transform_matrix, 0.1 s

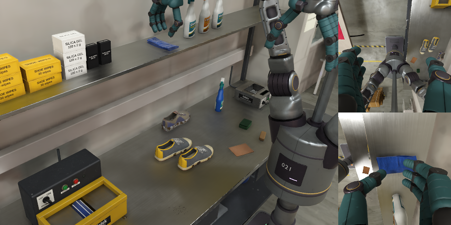R 288 -801 801, -1 -12 -99, -1 -99 12, 53, tips 0 -42 232, 37 39 235, 0 39 235, -37 39 235. L 453 -3 958, 0 0 -100, 0 -100 0, 202, tips 0 120 232, 37 -117 234, 0 -117 234, -37 -117 234. Camera 1593 406 1373, -64 -56 -53, -68 73 5
right matrix: 1.000 -0.006 -0.007 0.288 -0.007 -0.992 -0.125 -0.801 -0.006 0.125 -0.992 0.801; gripper: 0.053; thumb: 0.000 -0.042 0.232; index: 0.037 0.039 0.235; middle: 0.000 0.039 0.235; ring: -0.037 0.039 0.235
left matrix: 1.000 0.001 -0.002 0.453 0.001 -1.000 0.001 -0.003 -0.002 -0.001 -1.000 0.958; gripper: 0.202; thumb: 0.000 0.120 0.232; index: 0.037 -0.117 0.234; middle: 0.000 -0.117 0.234; ring: -0.037 -0.117 0.234

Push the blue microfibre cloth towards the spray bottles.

right matrix: 1.000 -0.004 0.003 0.289 -0.004 -0.992 -0.123 -0.802 0.003 0.123 -0.992 0.801; gripper: 0.052; thumb: 0.000 -0.041 0.232
left matrix: 1.000 0.000 -0.003 0.452 0.000 -1.000 0.002 -0.003 -0.003 -0.002 -1.000 0.958
